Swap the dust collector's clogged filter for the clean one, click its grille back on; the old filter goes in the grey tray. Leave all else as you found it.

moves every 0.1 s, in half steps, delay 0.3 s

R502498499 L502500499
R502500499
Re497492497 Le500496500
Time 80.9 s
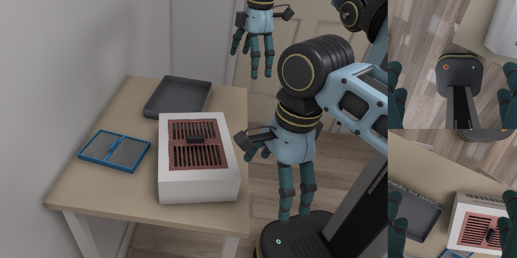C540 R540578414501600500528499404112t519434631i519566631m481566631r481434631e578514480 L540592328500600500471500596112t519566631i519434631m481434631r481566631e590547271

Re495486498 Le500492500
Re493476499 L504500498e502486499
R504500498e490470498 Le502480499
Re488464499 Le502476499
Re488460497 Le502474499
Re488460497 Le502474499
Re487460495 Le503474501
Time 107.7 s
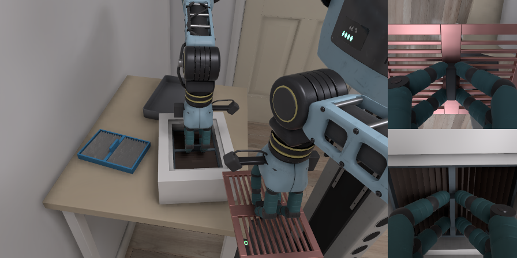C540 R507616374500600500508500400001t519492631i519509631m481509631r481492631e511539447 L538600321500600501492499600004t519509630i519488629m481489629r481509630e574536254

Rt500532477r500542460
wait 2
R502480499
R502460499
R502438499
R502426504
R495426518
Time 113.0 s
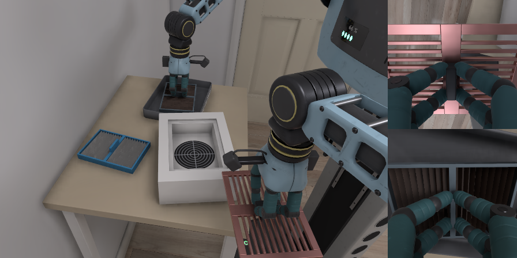C540 R494625446500600500494500400000t519493630i519508630m481508630r481493630e545531487 L538600321500600501492499600004t519509630i519488629m481489629r481509630e574536254

hold
Rt500523486i500463470m500463471r500536471
R502498499t500508497i500485493m500486493r500514493
R502494499t500499500i500501500m500501500r500499500
R502490499t500497500i500503500m500503500r500497500
R503476501503492501500t500495500i500505500m500505500r500496500
R501456497503484501500t500482500i500517500m500517500r500482500
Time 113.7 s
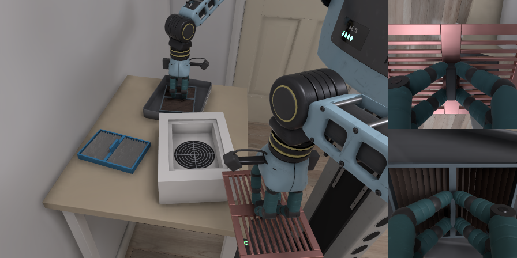C540 R494625446500600500494500400001t519492630i519509631m481509631r481492631e545531487 L538600321500600501492499600004t519509630i519488629m481489629r481509630e574536254

R494432485500470500500t500478500i500521500m500521500r500477500
R483420471500458500500t500483500i500517500m500517500r500482500
R463432442500448500500t500492500
R447454416502444499500i500503500 Li500543459m500542463r500459468
R435478398502442499500m500501500
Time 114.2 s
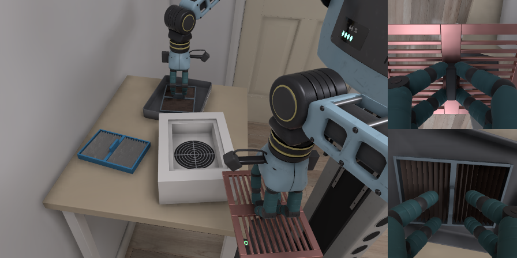C540 R492616444500600500509500400042t519471631i519528631m481528631r481472631e547530488 L538599321500600501492499600004t519509630i519488629m481489629r481509630e574536254

R430492391500442500500e397506430
R431498389500442500500e402506421
R432498390501442502500
R432500390501442502500
R432502390499442503500
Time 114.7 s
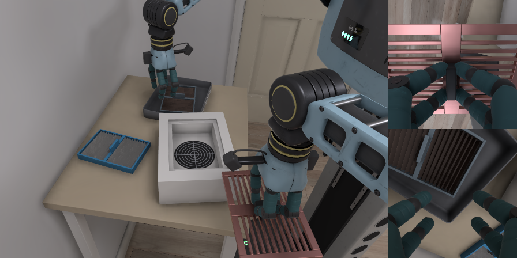C540 R479610424500600500549500413047t519469631i519531631m481531631r481469631e529532477 L538600321500600501492499600004t519509630i519488629m481489629r481510631e574536254

R429504389499442503500
R430502391499442503500
R432502392499442503500
R437500399499446503500
R449500415499456503500
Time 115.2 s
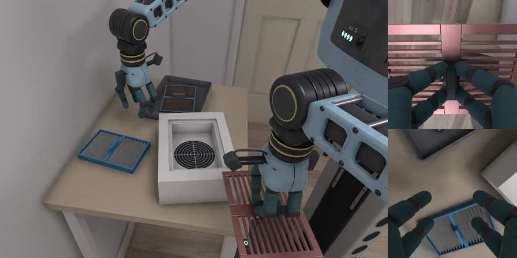C540 R464611401500600501581500441047t519469631i519531631m481531631r481469631e513535455 L538599321500600501492499600004t519509630i519488629m481489629r481510631e574536254

R462500438499466503500
R478502466
hold
R499500498
hold
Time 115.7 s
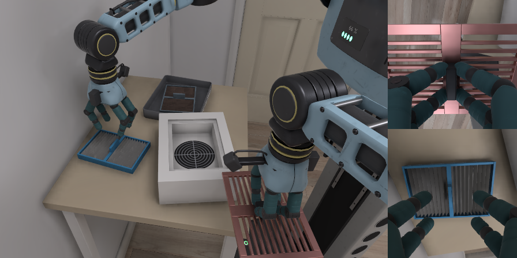C540 R453611384500600500595500469047t519469631i519531631m481531631r481469631e507537435 L538600321500600501492499600004t519509630i519488629m481489629r481510631e574536254

hold
hold
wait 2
R502498504
hold
hold
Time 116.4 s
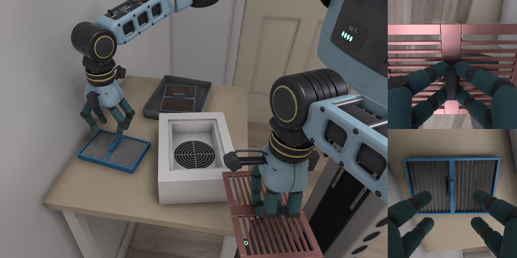C540 R453611384499600500595501469047t519469631i519531631m481531631r481469631e507537435 L538600321500600501492499600004t519509630i519488629m481489629r481510631e574536254

hold
R503520501500498500500t500505500i500495500m500495500r500505500e499504487
R502540499
R502556499i500495500m500495500r500505500
R502560499499500498500t500505500i500495500m500495500r500505500
R503558501i500495500m500495500r500505500
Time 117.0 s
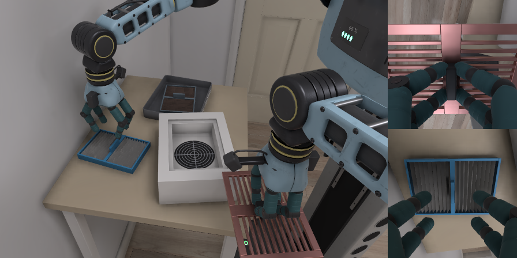C540 R453613384499600500595501470043t519471631i519530631m481530631r481470631e507538434 L538599321500600501492499600004t519509630i519488629m481489629r481510631e574536254

R503550501500500500500t500504500i500495500m500495500r500505500
R503532501t500504500i500495500m500495500r500505500
Rt500504500i500495500m500495500r500505500
R503502501t500504500i500495500m500495500r500505500
Rt500504500i500495500m500495500r500505500
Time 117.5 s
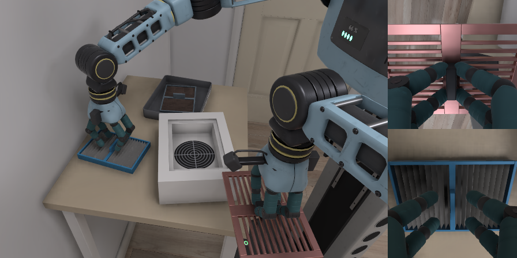C540 R452625384501600500595499470029t519477631i519523631m481523631r481477631e508544429 L538600321500600501492499600004t519509630i519488629m481489629r481510631e574536254

Rt500504500i500495500m500495500r500505500
Rt500504500i500495500m500495500r500505500
Rt500504500i500495500m500495500r500505500
Rt500504500i500495500m500495500r500505500
Rt500504500i500495500m500495500r500505500
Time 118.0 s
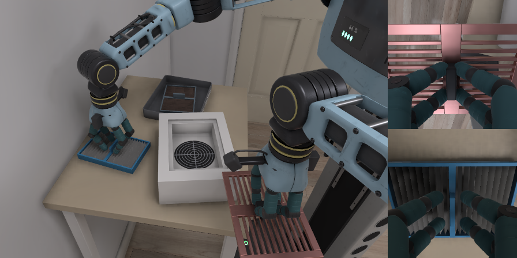C540 R452626384500600500595500470016t519483631i519516631m481516631r481484631e508544429 L538599321500600501492499600004t519509630i519488629m481489629r481510631e574536254

Rt500504500i500495500m500495500r500505500
Rt500504500i500495500m500495500r500505500
Rt500504500i500499500m500500499r500500499
Rt500506497i500489495m500490495r500511495
Rt500518489i500470480m500471481r500530481
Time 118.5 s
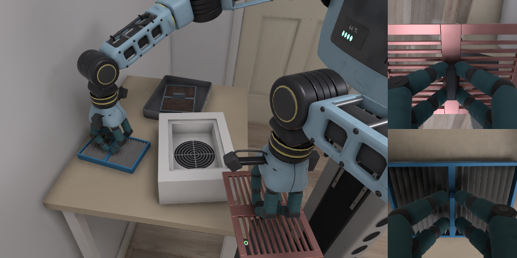C540 R452626384500600500595500470004t519490631i519509632m481509631r481490632e508544429 L538599321500600501492499600004t519509630i519488629m481489629r481510631e574536254

Rt500528480i500457462m500457464r500543464
Rt500531478i500455457m500456459r500544459
R503488501t500530479i500456458
R503470501
R503444501
R503418501
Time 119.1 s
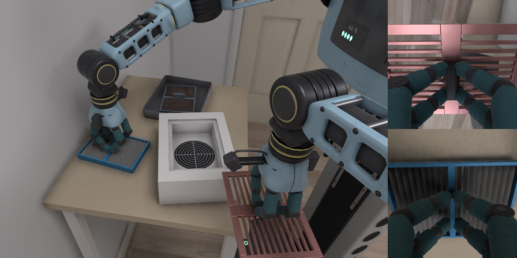C540 R452626384500600500595500470000t519492629i519507630m481507630r481492630e508544430 L538600321500600501492499600004t519509630i519488629m481489629r481510631e574536254

R509398500e492450526
R519388498e493444529
R541398495500510500500
R571420488498530501500
R596448484498550501500
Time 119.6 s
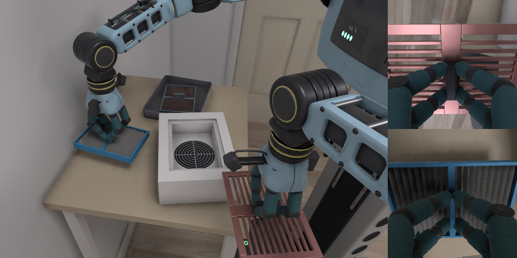C540 R453612384499600500595500470000t519492629i519507630m481507630r481493630e507536436 L538600321500600501492499600004t519509630i519488629m481489629r481510631e574536254

R613474483496566502500
R618490480496574500500
R622498479494578501500e513494538
R624498478493578499500
R624500480493578499500
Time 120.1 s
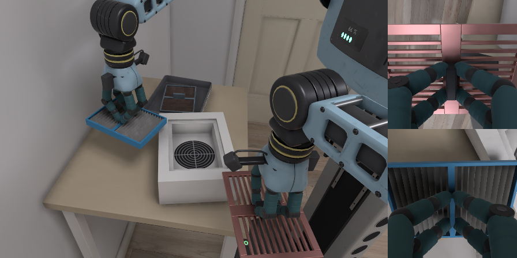C540 R469599381497600499583502444000t519492629i519507630m481507630r481493630e510530447 L538599321500600501492499600004t519509630i519488629m481489629r481510631e574536254

R616500481493574499500
R606502482495568498500
R588504485495556498500
R569506489495544498500
R551512492495534498500
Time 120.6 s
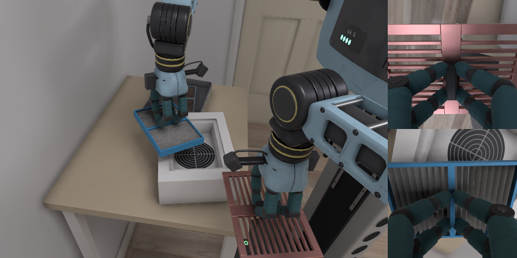C540 R494599376495600496540499408000t519492629i519507630m481507630r481493630e511530452 L538599321500600501492499600004t519509630i519488629m481489629r481510631e574537254

R535518495497528497500
R521520497497520499500
hold
R506506499499504498500
hold
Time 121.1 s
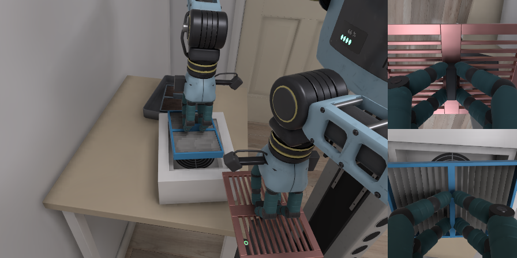C540 R506601374494600495511496401000t519492629i519507630m481507630r481493630e511533452 L538599321500600501492499600004t519509630i519488629m481489629r481510631e574537254

hold
hold
R501500502499500503500
R500506500497500503500
R500510500497500503500
R501512502497500503500
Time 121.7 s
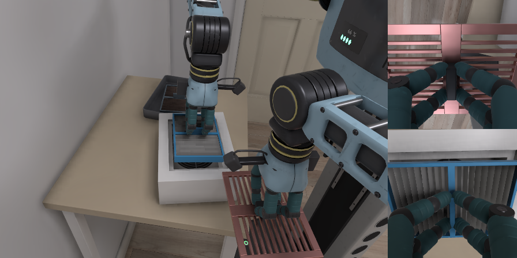C540 R507603374495600495508495400000t519492629i519507630m481507630r481493630e511533452 L538599321500600501492499600004t519509630i519488629m481489629r481510631e574537254

R501512502
R503512501
R503510503
R503508503
R504506505
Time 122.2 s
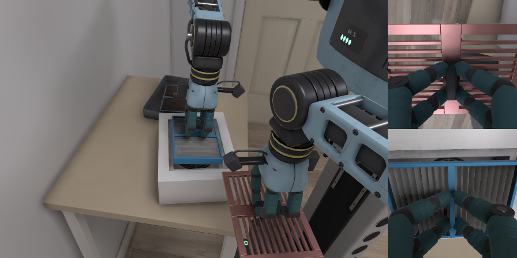C540 R507605374493600493508494401000t519492629i519507630m481507630r481493630e512534453 L538599321500600501492499600004t519509630i519488629m481489629r481510631e574537254

R503506503
R503506503
R503508501
R502510499503500497500
R501510497506500493500
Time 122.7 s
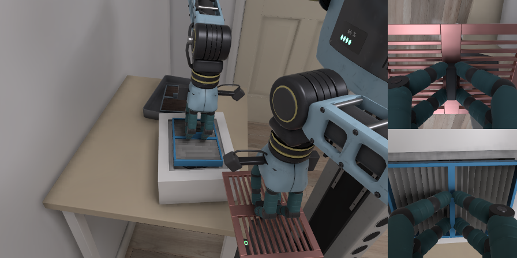C540 R507607375493600493508494401000t519492629i519507630m481507630r481493630e512535453 L538599321500600501492499600004t519509630i519488629m481489629r481510631e574537254

R499512498507500490500
R498512496507500490500
R499512498t500529480i500456457r500543459
R500512500
R503514501
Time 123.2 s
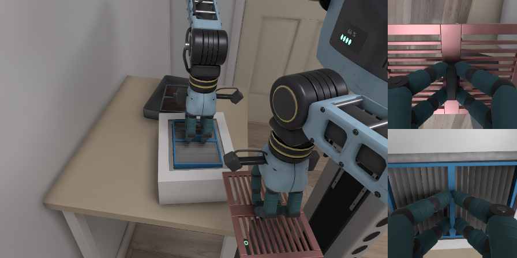C540 R507609374497600496508497400000t519492629i519507630m481507630r481493630e511536450 L538600321500600501492499600004t519509630i519488629m481489629r481510631e574537254

R503514501
R503514501
R500512500
R503512501
R503514501
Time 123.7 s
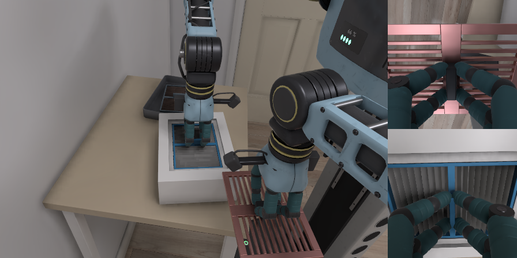C540 R507613374499600498508498400000t519492629i519507630m481507630r481493630e511538449 L538599321500600501492499600004t519509630i519488629m481489629r481510631e574537254

R503514501
R501514502
R501510502
hold
hold
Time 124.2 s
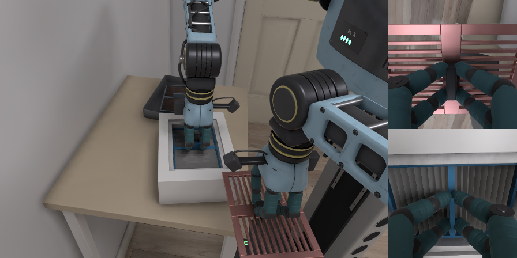C540 R507616374499600498508498400000t519492629i519507630m481507630r481493630e511539449 L538599321500600501492499600004t519509630i519488629m481489629r481510631e574537254

hold
Rt500516491i500473482m500473483r500527483
R502498499t500501500i500501500m500499500r500499500
R502494499t500498500i500502500m500502500r500498500
R502490499t500496500i500504500m500504500r500496500
R503474501502500499500t500489501i500512500m500511500r500489500
R502454504t500474500i500526499m500526499r500474499 L500498504
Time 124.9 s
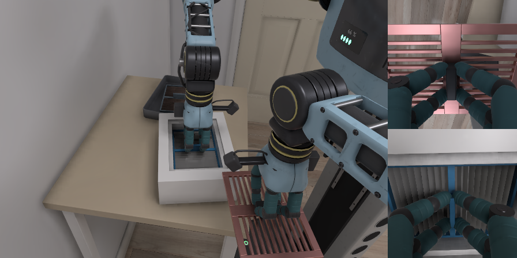C540 R507617374499600498508498400002t519491630i519509631m481509631r481491631e511540449 L538600321500600501492499600004t519509630i519488629m481489629r481510631e574537254

R502428519504500498500t500473501i500528500m500528500r500472500 L493498518
R501414541504500498500m500521500r500479500e512456536 L480498539
R499422577504500498500 L464498566
R499442610i500504500r500496500 L449498593
R498462632 L439500610
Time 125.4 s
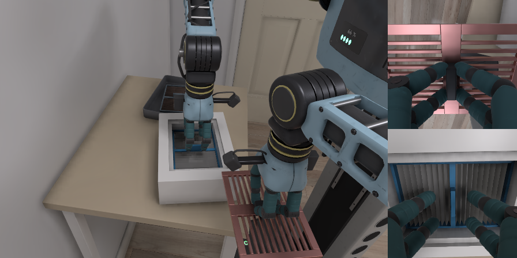C540 R507608376499600499508499400052t519465631i519533631m481533631r481467631e512535452 L537600322500600501492499600004t519509630i519488629m481489629r481510631e571537256

R497472641 L435500621
R498478643 L435498621
R499478641 L435498621
R500478638 L435498619
R500478633 L437500615
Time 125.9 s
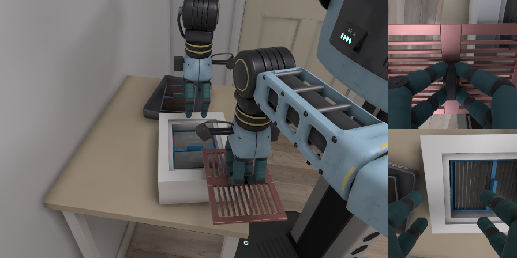C540 R505597400500600499508499400064t519460631i519540631m481540631r481460631e527530475 L525600343501600500492500600004t519509630i519488629m481489629r481510631e552539275

R501482616504498498500 L446502601502500504500
R502486593 L456504583
R501490556 L466510561
L476518544
R502498505 L485528526
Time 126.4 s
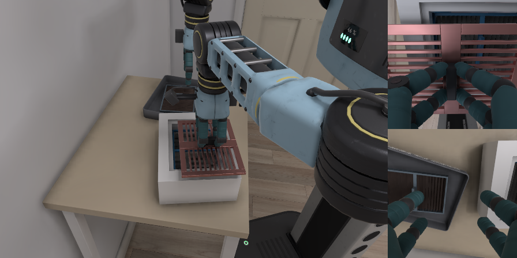C540 R505593427500600499509499400064t519460631i519540631m481540631r481460631e550529490 L511600367501600500492500600004t519509630i519488629m481489629r481510631e542540299

L493532514
L498524505
hold
hold
hold
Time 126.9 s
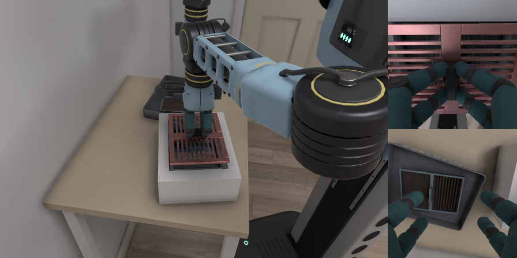C540 R504592432500600500509500400064t519460631i519540631m481540631r481460631e553528491 L507606375501600500492500600004t519509630i519488629m481489629r481510631e542543307

L503498497
hold
hold
hold
L503496497
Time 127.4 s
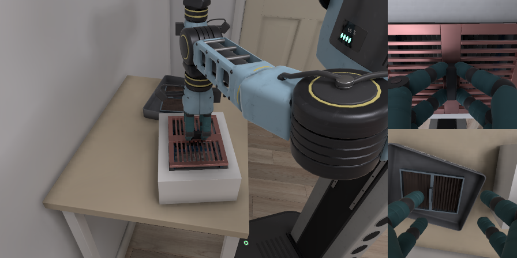C540 R504592432500600500509500400064t519460631i519540631m481540631r481460631e553528491 L506607375500600501492499600004t519509630i519488629m481489629r481510631e542543307

R503498497
hold
L504498498
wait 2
L504502498502500499500
L504508498
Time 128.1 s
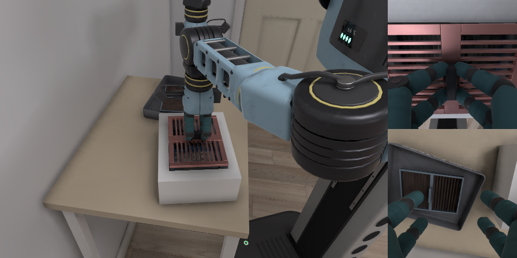C540 R504592432500600500509500400064t519460631i519540631m481540631r481460631e553528490 L507607374500600501492499600004t519509630i519488629m481489629r481510631e542543306

L504512498503498501500
L504512498
L504512498
L504512498
L504514498t500468476i500543460m500542464
L504516498
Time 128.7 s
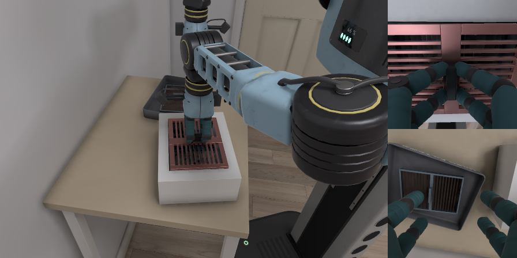C540 R504592432500600500509500400064t519460631i519540631m481540631r481460631e553528490 L507609374500600502491498600004t519509630i519489629m481489629r481510631e542544306

L504522498
L504526498
L504526498t500468478i500542465m500541465r500457460
hold
L504516498
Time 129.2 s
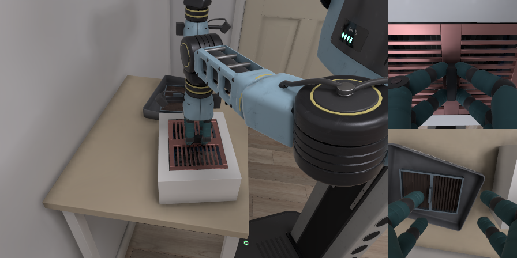C540 R505592432500600500509500400064t519460631i519540631m481540631r481460631e552528490 L507610374500600502491498600004t519509629i519489629m481489629r481509630e542545306

L504506498
L504498498
L504492498
hold
L505492498
hold
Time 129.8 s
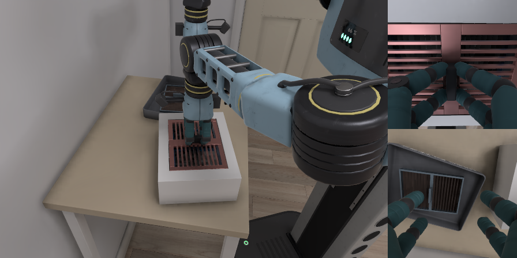C540 R504592432500600500509500400064t519460631i519540631m481540631r481460631e552529490 L506610374500600502491498600004t519509630i519488629m481489629r481509630e542545306

hold
hold
L504496498t500482491i500525486m500525486r500474484
Lt500499500i500500499m500499500r500499500
L504494498t500502500i500498500m500498500r500502500
L504490498t500504500i500496500m500496500r500504500
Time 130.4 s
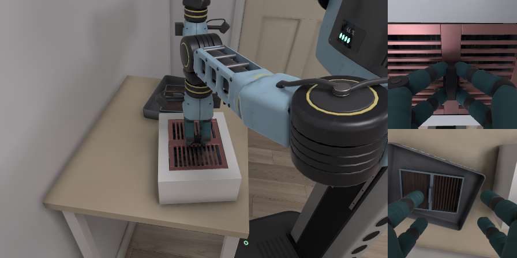C540 R504592432500600500509500400064t519460631i519540631m481540631r481460631e553528491 L507610374500600502491498600005t519509630i519488629m481488629r481510630e542544306

L504474498t500512499i500490500m500490500r500512499
L505454498t500527500i500475501m500475501r500526500
L516426493t500534500i500466501m500466501r500534500
L534408487497502499500t500535501i500463501m500463501r500536500
L561408475i500476500m500476500
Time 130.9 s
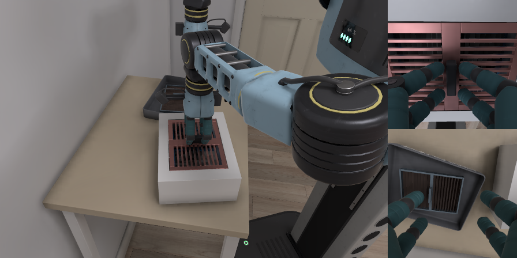C540 R504592432500600500509500400064t519460631i519540631m481540631r481460631e553528490 L507606374500600502491498600030t519523630i519477630m481477630r481522631e542543305

L582422468
L586442466497500499500
L573460472
L547478483
L525492491r500501500
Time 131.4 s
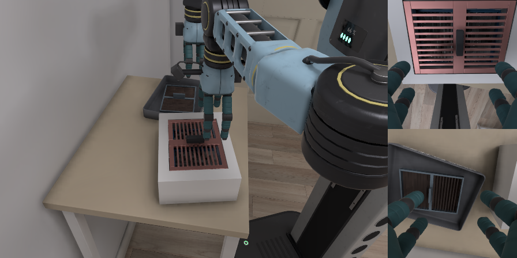C540 R504592432500600500509500400064t519460631i519540631m481540631r481460631e553528490 L519589370499600501491499600098t519558631i519443631m481443631r481557631e542535296

L509498496
hold
hold
R504498498
hold
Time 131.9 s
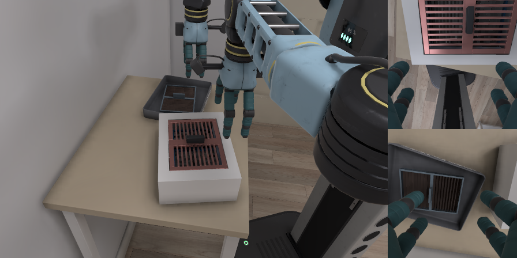C540 R504592432500600500509500400064t519460631i519540631m481540631r481460631e553528490 L524587368500600500491500600099t519558631i519442631m481443631r481558631e543534293

hold
hold
hold
hold
hold
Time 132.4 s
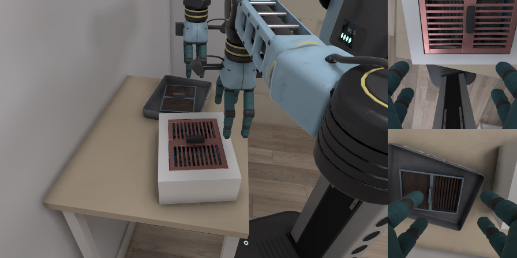C540 R504592432500600500509500400064t519460631i519540631m481540631r481460631e553528490 L524587368500600500491500600099t519558631i519442631m481443631r481558631e543534294

hold
hold
hold
hold
hold
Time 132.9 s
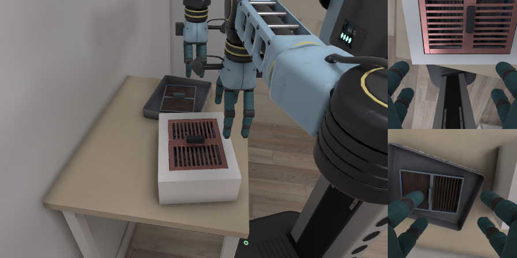C540 R504592432500600500509500400064t519460631i519540631m481540631r481460631e553528490 L524587368500600500491500600099t519558631i519442631m481443631r481558631e543534294

done
